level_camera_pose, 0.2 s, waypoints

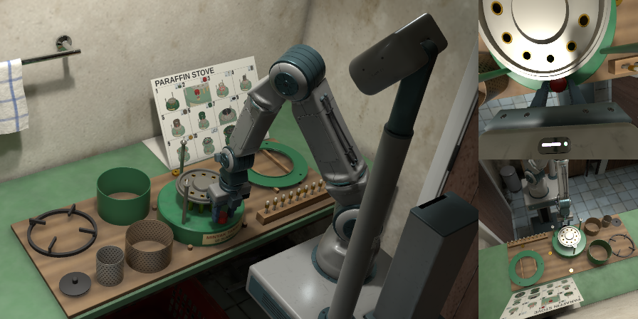R 90 1146 1334, -7 99 13, 86 0 51, 39. Base. Camera 1253, 7 58 81, 99 -12 0
R522787583493599513586500551039 B500500500

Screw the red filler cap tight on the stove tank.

R523787584488599507548500588039
